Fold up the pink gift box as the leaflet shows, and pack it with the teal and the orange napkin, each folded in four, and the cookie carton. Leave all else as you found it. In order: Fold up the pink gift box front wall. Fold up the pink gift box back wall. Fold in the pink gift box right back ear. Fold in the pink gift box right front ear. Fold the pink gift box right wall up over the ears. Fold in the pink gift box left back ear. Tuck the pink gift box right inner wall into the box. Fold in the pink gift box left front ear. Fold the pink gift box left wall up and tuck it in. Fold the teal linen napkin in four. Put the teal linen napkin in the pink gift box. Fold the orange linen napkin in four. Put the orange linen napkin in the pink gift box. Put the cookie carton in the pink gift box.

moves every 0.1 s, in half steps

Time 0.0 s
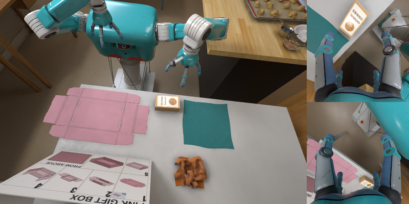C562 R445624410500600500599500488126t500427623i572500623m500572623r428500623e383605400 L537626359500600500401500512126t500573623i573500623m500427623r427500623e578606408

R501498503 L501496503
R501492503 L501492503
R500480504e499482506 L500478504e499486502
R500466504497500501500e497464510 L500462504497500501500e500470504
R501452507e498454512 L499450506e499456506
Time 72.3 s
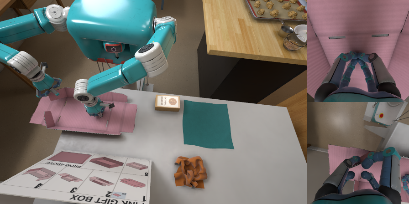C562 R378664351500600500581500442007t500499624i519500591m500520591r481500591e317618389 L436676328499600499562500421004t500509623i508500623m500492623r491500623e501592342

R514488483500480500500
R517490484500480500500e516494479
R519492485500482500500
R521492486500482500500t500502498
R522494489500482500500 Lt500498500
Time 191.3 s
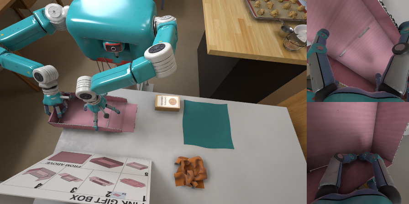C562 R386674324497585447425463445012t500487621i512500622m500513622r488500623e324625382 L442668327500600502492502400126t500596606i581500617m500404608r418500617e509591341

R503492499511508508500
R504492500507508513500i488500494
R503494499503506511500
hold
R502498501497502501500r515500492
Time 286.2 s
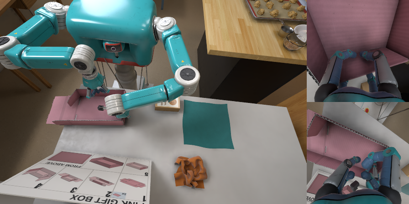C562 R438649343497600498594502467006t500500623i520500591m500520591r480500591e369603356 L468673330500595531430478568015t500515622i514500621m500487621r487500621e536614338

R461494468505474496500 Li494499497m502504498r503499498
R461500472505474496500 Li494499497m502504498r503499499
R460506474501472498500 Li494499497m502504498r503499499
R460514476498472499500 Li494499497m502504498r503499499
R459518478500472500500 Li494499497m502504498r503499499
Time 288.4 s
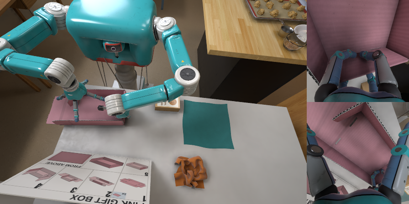C562 R423653333500600500600500501126t500396600i602500602m500602603r398500602e357609358 L468673330500595531430478568015t500515622i514500621m500487621r487500621e536614338

R515530501 Li494499497m502504498r503499499
R517532502 Li494499497m502504498r503499499
R512534502e512512495 Li494499497m502504498r503499499
R505536503 Li494499497m502504498r503499499
R502534501 Li494499497m502504498r503499499
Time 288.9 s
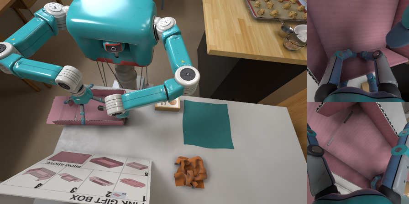C562 R427663333500600500600500501126t500396600i602500602m500602603r398500602e359613357 L468673330500595531430478568015t500515622i514500621m500487621r487500621e536614338

R501534503 Li494499497m502504498r503499499
R501526503 Li494499497m502504498r503499498
R499512502 Li494499497m502504498r503499498
Ri502500498 Li494499497m502504498r503499498
Li494499497m502504498r503499499
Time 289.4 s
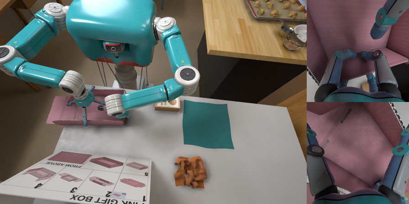C562 R427668333500600501600500501126t500396600i604500600m500602603r397500602e359616357 L468673330500595531430478568015t500515622i514500621m500487621r487500621e536614338

Li494499497m502504498r502499499
Rt500505504i501500499m500496504r506500505 Li494499497m502504498r502499499
Rt500510508m500492507r510500508 Li494499497m502504498r503499499
Rt500508506m500492506r497500497 Li494499497m502504498r503499499
Rt500501499m500496502 Li494499497m502504498r503499499
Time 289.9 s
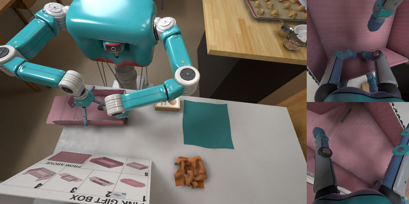C562 R427668333500600501600500501126t500412615i604500600m500592612r399500604e359616357 L468673330500595531430478568015t500515622i514500621m500487621r487500621e536614338

Rm500500499 Li494499497m502504498r503499499
Rt500497496m500507494 Li494499497m502504498r503499499
Rt500505503m500514486 Li494499497m502504498r503499499
Rt500496497i498500502m500511489r502500502 Li494499497m502504498r503499498
Rt500498499i495500506m500503497r505500506 Li494499497m502504498r503499498
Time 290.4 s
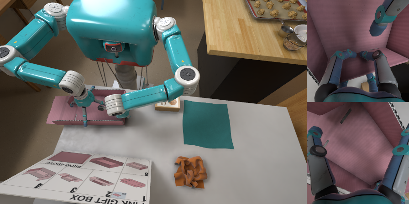C562 R427668333500600501600500501126t500409612i604500600m500599606r397500601e359616357 L468673330500595531430478568015t500515622i514500621m500487621r487500621e536614338

Rm500501500 Li494499497m502504498r503499498
Li494499497m502504498r502499499
Rm500501499 Li494499497m502504498r502499499
Rt500500499 Li494499497m502504498r502499499
Li494499497m502504498r503499499
Li494499497m502504498r503499499
Li494499497m502504498r503499499
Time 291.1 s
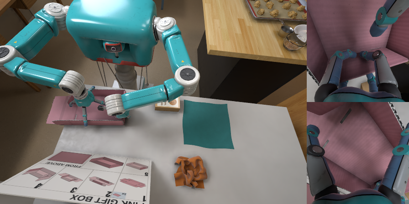C562 R427668333500600501600500501126t500406609i604500601m500599605r400500605e359616357 L468673330500595531430478568015t500515622i514500621m500487621r487500621e536614338

Li494499497m502504498r503499499
Li494499497m502504498r502499499
Li494499497m502504498r502499499
Li494499497m502504499r503499499
Li494499497m502504499r503499499
Li494499497m502504498r503499499
Li494499497m502504498r503499499
Li494499497m502504498r502499499
Li494499497m502504498r502499499
Li494499497m502504498r503499499
Li494499497m502504498r503499499
Li494499497m502504498r503499498
Li494499497m502504498r503499498
Li494499497m502504498r502499498
Li494499497m502504498r502499499
Li494499497m502504498r502499499
Li494499497m502504498r503499499
Li494499497m502504498r503499499
Li494499497m502504498r503499499
Li494499497m502504498r502499499
Li494499497m503504498r502499499
Li494499497m503504498r502499499
Li494499497m503504498r503499499
Li494499497m503504498r503499499
Li494499497m503504498r502499499
Li494499497m503504498r502499499
Li494499497m503504498r502499499
Li494499497m503504498r503499499
Li494499497m503504498r503499499
Li494499497m503504498r502499499
Li494499497m503504498r502499499
Li494499497m503504498r502499499
Li494499497m503504498r503499499
Li494499498m503504499r503499499
Li494499498m503504499r503499499
Li494499497m503504498r502499499
Li494499497m503504498r502499499
Li494499497m503504498r502499499
Li494499497m503504498r503499499
Li494499497m503504498r503499499
Li494499497m503504498r503499499
Li494499497m503504498r502499498
Li494499497m503504498r502499498
Li494499497m503504498r502499499
Li494499497m503504498r502499499
Li494499497m503504498r503499499
Li494499497m503504498r503499499
Li494499497m503504498r503499499
Li494499497m503504498r502499499
Li494499497m503504498r502499499
Li494499497m503504498r502499499
Li494499497m503504498r502499499
Li494499497m503504498r502499499
Li494499497m503504498r502499499
Li494499497m503504498r503499499
Li494499497m503504498r503499499
Li494499497m503504498r502499499
Li494499497m503504498r502499499
Li494499497m503504498r502499499
Li494499497m503504498r502499499
Li494499497m503504498r502499499
Li494499497m503504498r502499499
Li494499497m503504498r503499499
Li494499497m503504498r503499499
Li494499497m503504498r502499499
Li494499497m503504498r502499499
Li494499497m503504499r502499499
Li494499497m503504499r502499499
Li494499497m503504498r502499499
Li494499497m503504498r503499499
Li494499497m503504498r503499499
Li494499497m503504498r503499499
Li494499497m503504498r502499499
Li494499497m503504498r502499499
Li494499497m503504498r502499498
Li494499497m503504498r502499498
Li494499497m503504498r502499499
Li494499497m503504498r502499499
Li494499497m503504498r503499499
Li494499497m503504498r503499499
Li494499497m503504498r503499499
Li494499497m503504498r502499499
R499500502 Li494499497m503504498r502499499
Li494499497m503504498r502499499
R499500502 Li494499497m503504498r502499499
Li494499497m503504498r502499499
R498500504 Li494499497m503504498r502499499
Li494499497m503504498r502499499
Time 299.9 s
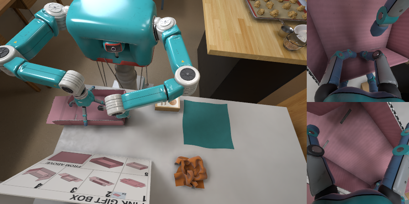C562 R427668333500600501600500501126t500406609i603500601m500599606r400500605e359616357 L468673330500595531430478568015t500515622i513500621m500487621r487500621e536614338

Li494499497m503504498r502499499
R501500503 Li494499497m503504498r502499499
Li494499497m503504498r502499499
Li494499497m503504498r502499499
Li494499497m503504498r502499499
Li494499497m503504498r502499499
Li494499497m503504498r502499499
Li494499497m503504498r502499499
Li494499497m503504498r502499499
Li494499497m503504498r502499499
Li494499497m503504498r502499499
Li494499497m503504498r502499499
Li494499497m503504498r502499499
Li494499497m503504498r502499499
Li494499497m503504498r502499499
Li494499497m503504498r502499499
Li494499497m503504498r502499499
Li494499497m503504498r502499499
Li494499497m503504498r502499499
Li494499497m503504498r502499499
Li494499497m503504498r502499499
Li494499497m503504498r502499499
Li494499497m503504498r502499499
Li494499497m503504498r502499499
Li494499497m503504498r502499499
Li494499497m503504498r502499499
Li494499497m503504498r502499499
Li494499497m503504498r502499499
Li494499497m503504498r502499499
R499496502t500498499i497500504m500501499r501500501 Li494499497m503504498r502499499
R498492504t500494496i499500501m500504496r498500498 Li494499497m503504498r502499499
R498488504t500490492i502500498m500506494r496500495 Li494499497m503504498r502499499
R499482502i503500496m500505494r495500494 Li494499497m503504498r502499499
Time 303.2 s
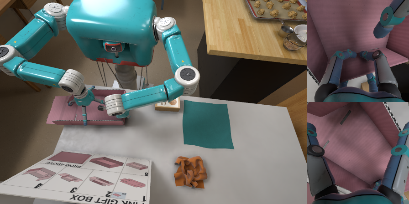C562 R426667334500600501600500501126t500400605i602500603m500602603r398500602e359616357 L468673330500595531430478568015t500515622i513500621m500487621r487500621e536614338

R500474504r497500496 Li494499497m503504498r502499499
R500468509t500496496 Li494499497m503504498r502499499
R502464513 Li494499497m503504498r502499499
R504462518 Li494499497m503504498r502499499
R507464524500506500500 Li494499497m503504498r502499499
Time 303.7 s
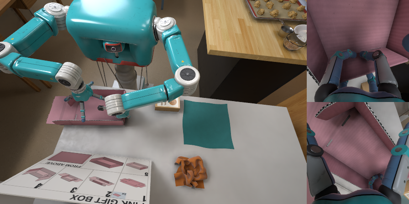C562 R427660335500600500600500501126t500396601i603500602m500603601r397500602e359611358 L468673330500595531430478568015t500515622i513500621m500487621r487500621e536614338

R509466530500514500500 Li494499497m503504499r502499499
R511470535500518500500 Li494499497m503504498r503499499
R511474538502518501500 Li494499497m503504498r503499499
R508482527500512500500 Li494499497m503504498r502499499
Li494499497m503504498r502499499
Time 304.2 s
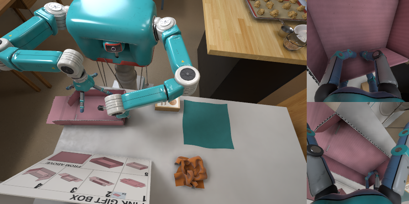C562 R429653344500600500599500488126t500396601i603500602m500603601r398500602e359607358 L468673330500595531430478568015t500515622i513500621m500487621r487500621e536614338

R499496502500502500500 Li494499497m503504498r502499499
R499498502 Li494499497m503504498r503499499
Li494499497m503504498r503498499
Li494499497m503504498r503498499
Li494499497m503504498r502498499
Rt500501502i501500499m500500499r499500499 Li494499497m503504498r502498499
Rt500522519i490500510m500488512r510500510 Li494498497m503504499r502498499
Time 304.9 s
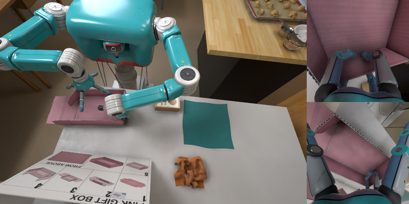C562 R429653344500600500599500487126t500397602i602500602m500602602r398500602e359607358 L468673330500595531430478568015t500515622i513500621m500487621r487500621e536614338

Rt500553531i456500527m500456528r544500527 Li494498497m503504499r503498499
Rt500581526i428500529m500433528r572500529 Li494498497m503504498r503498499
Rt500595501i429500519m500435519r571500519 Li494498497m503504498r503498499
Rt500579481m500453506 Li494498497m503504498r503498499
Rt500548479 Li494498497m503504498r503498498
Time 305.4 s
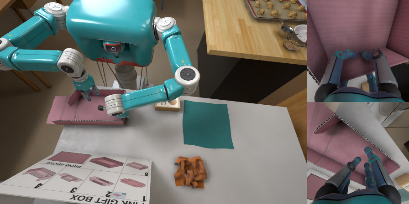C562 R429653344500600500599500487019t500502624i531500632m500534633r469500632e359607358 L468673330500595531430478568015t500515622i513500621m500487621r487500621e536614338

Rt500515491m500488499 Li494498497m503504498r503498498
Rt500501499i492500495m500490495r509500495 Li494498497m503504498r502498499
Rt500494504i492500483m500490483r508500483 Li494498497m503504498r502498499
Rt500484508i494500468m500491467r504500468 Li494498497m503504498r502498499
Rt500485508i503500467m500498466r497500465 Li494498497m503504498r503498499
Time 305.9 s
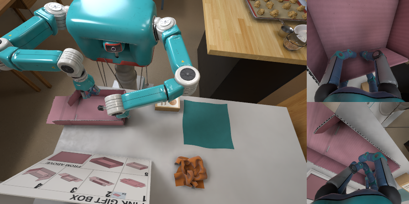C562 R429653344500600500599500487000t500513617i511500609m500522616r488500609e359607358 L468673330500595531430478568015t500515622i513500621m500487621r487500621e536614338

Rt500488506i507500478m500495469r493500478 Li494498497m503504498r503498499
Rt500496501m500501486 Li494498497m503504498r503498499
Rt500496501i504500498m500504497r496500498 Li494498497m503504498r503498499
Ri503500497m500503498r497500497 Li494498497m503504498r503498499
R507498504499504502500 Li494498497m503504498r503498498
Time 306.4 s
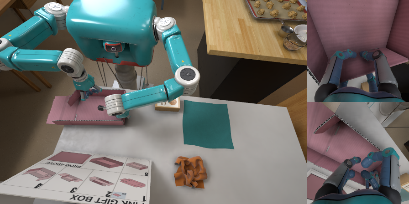C562 R429653344500600500599500487005t500501622i519500593m500519593r482500593e359607358 L468673330500595531430478568015t500515622i513500621m500487621r487500621e536614338

R525496513498514504500i501500498r499500498 Li494498497m503504498r503498498
R538496523497524505500i500500499 Li494498497m503504498r503498498
R541498524494528506500 Li494498497m503504498r502498499
R542498523494530506500 Li494498497m503504498r502498499
R542498523494530506500 Li494498497m503504498r502498499
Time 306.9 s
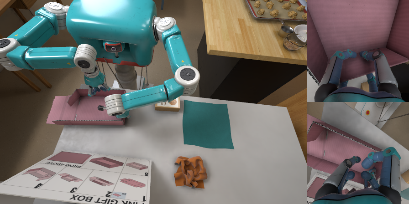C562 R439653349494600497593504464006t500500623i519500591m500520591r481500591e369605355 L468673330500595531430478568015t500515622i513500621m500487621r487500621e536614338

R543496525495528504500 Li494498497m503504498r503498499
R543496525497528505500 Li494498497m503504498r503498499
R541498524496530507500 Li494498497m503504498r503498499
R541498524494530506500 Li494498497m503504498r503498499
R542498523494528506500e551484502 Li494498497m503504498r503498499
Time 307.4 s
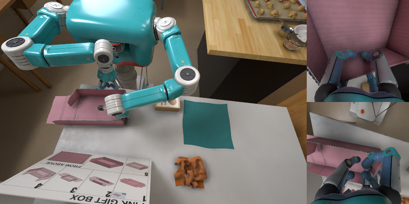C562 R450653355488599495579507440006t500500623i519500591m500520591r481500591e384602354 L468673330500595531430478568015t500515622i513500621m500487621r487500621e536614338

R542502523494528506500e554486504 Li494498497m503504498r503498499
R541506522495524504500e552494505 Li494498497m503504498r503498498
R540512519499512502500e546502504 Li494498497m503504498r503498498
R537518515e537510504 Li494498497m503504498r502498499
R534522514 Li494498497m503504498r502498499
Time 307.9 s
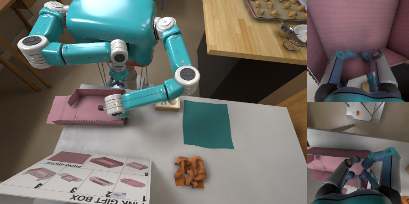C562 R461656360484599495570508429006t500500623i519500591m500520591r481500591e397601356 L468673330500595531430478568015t500515622i513500621m500487621r487500621e536614338

R528524511 Li494498497m503504498r502498499
R520524504 Li494498497m503504498r503498499
R516524500 Li494498497m503504498r503498499
R511522497 Li494498497m503504498r503498499
R506518497 Li494498498m503504499r503498499
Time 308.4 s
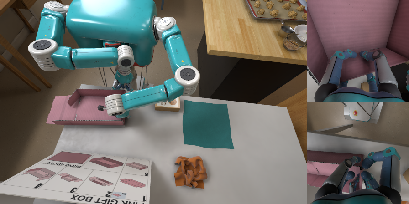C562 R466663360484599495571508430006t500500623i519500591m500520591r481500591e403605356 L468673330500595531430478568015t500515622i513500621m500487621r487500621e536614338

R502508496 Li494498498m503504499r503498499
Li494498497m503504498r503498499
Li494498497m503504498r503498499
Li494498497m503504498r503498499
Lt501496497i491498495m503507496r506498496
Lt501493497i488498494m503510495r510498495
Li488498494m503510495r510498495
Li488498493m503510495r509498495
Li488498493m503510495r509498495
Li488498493m503510495r509498495
Li488498493m503510495r509498495
Li488498493m503510495r509498495
Li488498493m503510495r509498495
R502498501 Li488498494m503510495r509498496
R505496496 Li488498494m503510495r509498496
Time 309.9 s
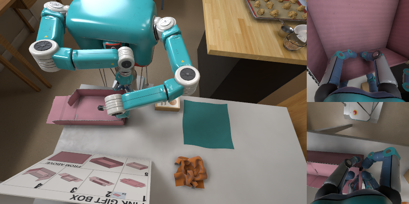C562 R466664359484599495571508430006t500500623i519500591m500520591r481500591e403606356 L468673330500595531430478568013t500514622i513500621m500487621r488500621e536614338

R506496494 Lt501495497i488498493m503510495r509498495
R504496493 Lt501495497i488498493m503510495r509498495
R501496494 Lt501495497i488498493m503510495r509498495
R500498496 Li488498493m503510495r508498495
R500498496 Lt501495497i488498493m503510495r508498495
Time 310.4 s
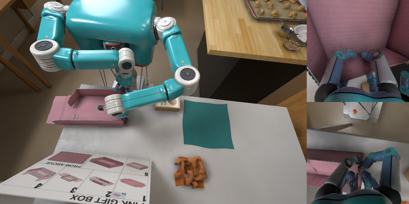C562 R467664357484599495571508430007t500500623i519500591m500520591r481500591e404606356 L468673330500595531430478568013t500514621i513500621m500488621r488500620e536614338

R500498496 Lt501495497i488498493m503510495r508498495
R500498496 Lt501495497i488498493m503510494r508498495
R499498493 Lt501493497i486498492m503512493r510498494
R499498493t500502499 Lt501492496i484498491m503514492r513498493
Rt500503499 Lt501490495i482498489m504516491r514497492
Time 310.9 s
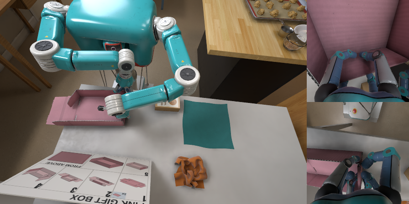C562 R467664356484599495571508430008t500498624i519500591m500520591r481500591e404606356 L468673329500595531430478568013t500513621i513500621m500488621r488500620e536614338

R499498497 Lt501490495i482497489m504516491r514497492
Rt500504498 L500496504t501491495i482497489m504516491r514497492
Rt500504498 Lt501491495i482497489m504516491r514497492
Lt501491495i482497489m504516491r514497492
R499498497t500504498 Lt501491495i482497489m504516491r514497492
R500498496 Lt501491495i482497489m504516490r514497492
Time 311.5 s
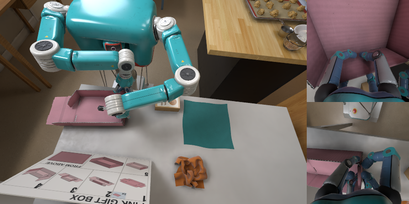C562 R467664356484599495571508430007t500499624i519500591m500520591r481500591e404606356 L468673329500595531430478568012t500513621i513500621m500488621r488500620e536614338

R499498493t500505498 Lt501491495i482497489m504516490r514497492
Lt501491495i482497489m504516490r514497492
R498498495t500505497 Lt501491495i482497489m504516490r514497492
R500498496 Lt501491495i482497488m504516490r514497492
R501498494t500504497 Lt501491495i482497488m504516490r514497492
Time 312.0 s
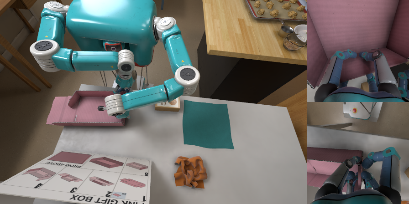C562 R467664355484599495571508430006t500500624i519500591m500520591r481500591e404606356 L468673329500595531430478568012t500513621i513500621m500488621r488500620e536614338

R499498493 Lt501491495i482497488m504516490r514497492
Lt501491495i481497488m504516490r514497492
Lt501491495i481497488m504516490r514497492
Lt501491495i481497488m504517490r514497492
Rt500506497 Lt501491495i481497488m504517490r514497492
Lt501491495i481497488m504517490r513497492
R499498502 Lt501491495i481497488m504517490r513497492
